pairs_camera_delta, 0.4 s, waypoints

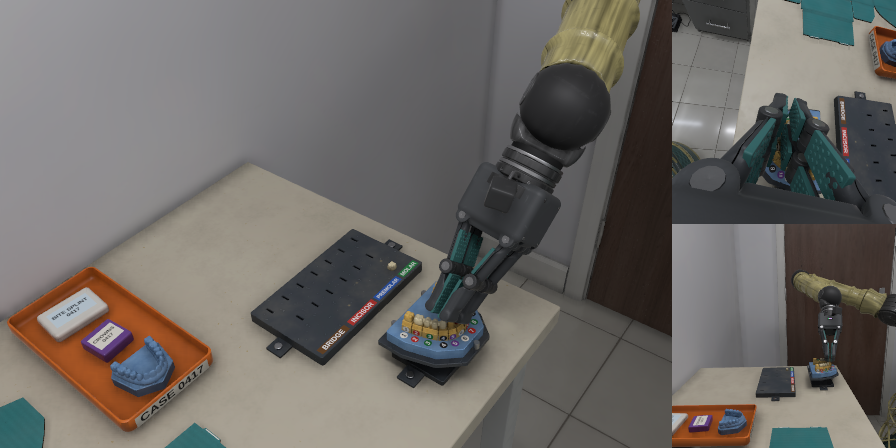R 124 84 728, -46 88 15, -66 -45 61, 6. Base. Camera 635, -6 -77 -63

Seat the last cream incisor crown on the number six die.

position x=+0 y=+2 z=+2 grip=-2 | base forward=+0 left=+0 turn_left=+0.0
